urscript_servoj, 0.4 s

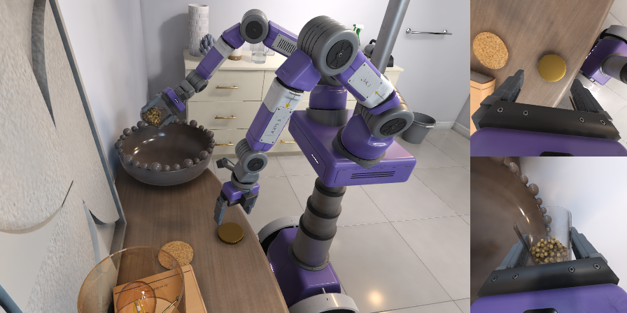R joints -2 58 -29 85 115 41 -35, 686 -210 208, 78 39 -50, 54 0 84, 78. L joints -1 46 -17 114 -4 12 106, 442 216 101, 13 -9 -99, -92 -39 -8, 94. Torso joints 326. Camera 587 826 725, -18 -81 -56, -98 17 7
servoj([-0.0330, 1.0090, -0.5129, 1.4820, 2.0009, 0.7239, -0.6154]) # right
rq_move(43) # right
servoj([-0.0221, 0.7985, -0.3021, 1.9892, -0.0779, 0.2038, 1.8485]) # left
rq_move(1) # left
set_torso([0.326])

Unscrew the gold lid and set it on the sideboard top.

servoj([-0.0769, 1.0386, -0.5843, 1.4990, 2.0547, 0.7774, -1.0208]) # right
rq_move(70) # right
servoj([0.3517, 0.5205, -0.0091, 2.1281, -0.0088, 0.1687, 1.7025]) # left
